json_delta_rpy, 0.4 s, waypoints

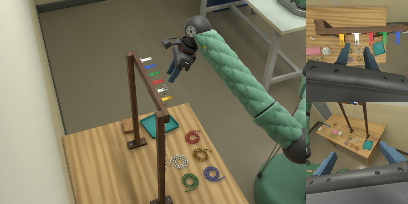R 719 -12 809, -6 84 -54, 100 5 -4, 110. L 522 765 668, 33 26 -91, 62 -79 0, 36. Camera -21 1645 1532, 42 -59 -69, -83 -56 -3

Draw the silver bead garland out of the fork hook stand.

{"right": {"position": {"x": -0.6, "y": -1.1, "z": 0.2}}, "left": {"position": {"x": 14.0, "y": 8.8, "z": -38.2}, "rotation": {"roll": 0.1, "pitch": -0.1, "yaw": 0.0}}}
